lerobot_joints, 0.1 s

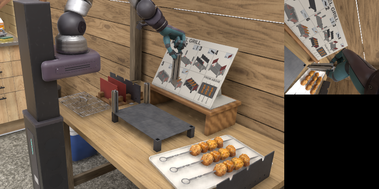R joints -24 36 -77 127 106 40 -136, 412 -271 374, 2 -45 -89, 100 4 0, 11, tips 16 26 124, 17 59 125, 7 45 63, -10 43 56, -22 42 51. Torso joints 855. Base. Camera -470 -1164 686, 57 73 -37, 79 -61 2
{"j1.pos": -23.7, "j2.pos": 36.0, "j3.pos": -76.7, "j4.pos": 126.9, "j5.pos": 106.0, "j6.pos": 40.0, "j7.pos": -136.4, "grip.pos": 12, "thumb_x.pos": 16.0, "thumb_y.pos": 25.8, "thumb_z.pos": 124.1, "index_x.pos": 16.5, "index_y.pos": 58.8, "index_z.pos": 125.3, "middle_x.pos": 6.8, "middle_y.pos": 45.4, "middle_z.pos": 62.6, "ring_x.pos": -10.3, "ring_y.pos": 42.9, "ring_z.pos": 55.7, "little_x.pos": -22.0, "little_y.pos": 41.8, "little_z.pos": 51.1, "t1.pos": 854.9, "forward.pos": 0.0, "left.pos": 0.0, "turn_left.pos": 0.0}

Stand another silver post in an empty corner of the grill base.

{"j1.pos": -8.1, "j2.pos": 42.3, "j3.pos": -69.4, "j4.pos": 121.0, "j5.pos": 108.5, "j6.pos": 46.4, "j7.pos": -138.7, "grip.pos": 0, "thumb_x.pos": 16.3, "thumb_y.pos": 39.5, "thumb_z.pos": 120.7, "index_x.pos": 18.7, "index_y.pos": 45.0, "index_z.pos": 120.3, "middle_x.pos": 6.8, "middle_y.pos": 45.4, "middle_z.pos": 62.6, "ring_x.pos": -10.1, "ring_y.pos": 42.4, "ring_z.pos": 55.9, "little_x.pos": -21.3, "little_y.pos": 41.0, "little_z.pos": 51.3, "t1.pos": 855.0, "forward.pos": 0.0, "left.pos": 0.0, "turn_left.pos": 0.0}
